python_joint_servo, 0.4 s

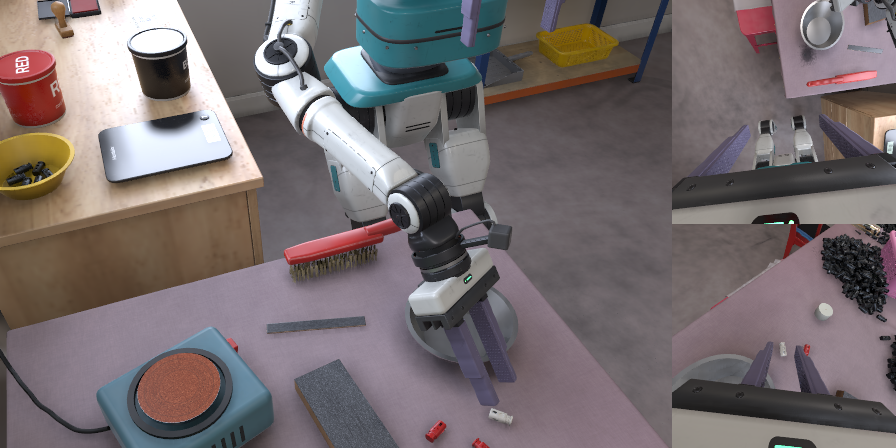R joints 66 30 -71 50 -108 44 -15, 747 -249 56, 59 21 -78, 49 -86 14, 40. L joints 115 4 -83 86 -65 99 -94, 369 -50 344, 0 0 -100, 0 -100 0, 128. Torso joints 327. Camera 1120 -616 764, -69 27 -67, 36 93 0
right.servo_j([1.158, 0.518, -1.234, 0.870, -1.893, 0.760, -0.269])
right.gripper.move(0.040)
left.servo_j([2.012, 0.068, -1.457, 1.505, -1.135, 1.730, -1.642])
left.gripper.move(0.128)
torso.move(0.327)

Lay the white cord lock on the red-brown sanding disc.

right.servo_j([1.147, 0.441, -1.221, 0.728, -1.854, 0.720, -0.364])
right.gripper.move(0.029)
